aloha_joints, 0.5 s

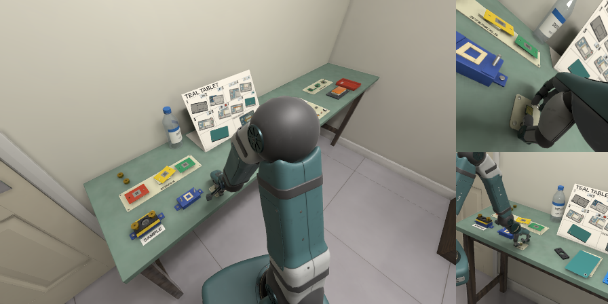R joints -10 19 140 -19 0, 479 92 6, 4 1 -100, 98 18 4, 12, tips 17 28 107, 17 66 108, 6 44 74. Torso joints 612. Base. Camera 19 154 693, 69 -17 -70, -23 -97 0
[-0.180, 0.339, 2.447, -0.328, 0.002, 0.13, 0.017, 0.028, 0.107, 0.017, 0.066, 0.108, 0.006, 0.044, 0.074, 0.612, 0.000, 0.000, 0.000]

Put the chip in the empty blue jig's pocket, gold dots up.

[-0.180, 0.339, 2.447, -0.329, 0.002, 0.03, 0.018, 0.033, 0.107, 0.018, 0.056, 0.108, 0.006, 0.044, 0.075, 0.612, 0.000, 0.000, 0.000]
